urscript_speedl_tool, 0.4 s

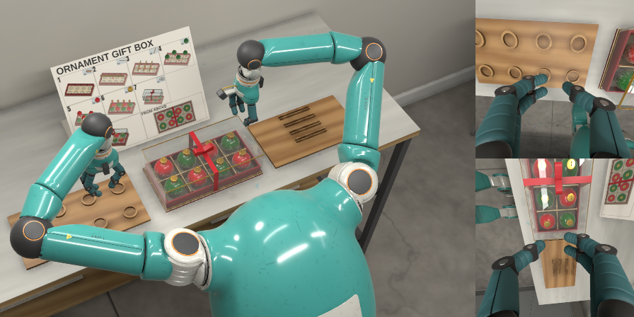R 82 1322 1190, -3 100 5, -47 -6 88, 29, tips 0 -24 146, 12 22 147, -12 22 147. L -279 1410 1001, -4 100 -1, 88 4 47, 23, tips 0 21 145, 12 -19 146, -12 -19 147. Base. Camera 1543, 4 79 62, 100 -5 0

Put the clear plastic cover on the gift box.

speedl(in_tool([-0.006, -0.001, -0.004, 0.00, 0.00, 0.00]), a=5) # right
rq_move(197) # right
set_thumb([0.000, 0.000, 0.000]) # right
set_index([0.000, 0.000, 0.000]) # right
set_middle([0.000, 0.000, 0.000]) # right
speedl(in_tool([0.000, 0.000, 0.000, 0.00, 0.00, 0.00]), a=5) # left
rq_move(210) # left
set_thumb([0.000, 0.000, 0.000]) # left
set_index([0.000, 0.000, 0.000]) # left
set_middle([0.000, 0.000, 0.000]) # left
set_base([0.000, 0.000, 0.000])
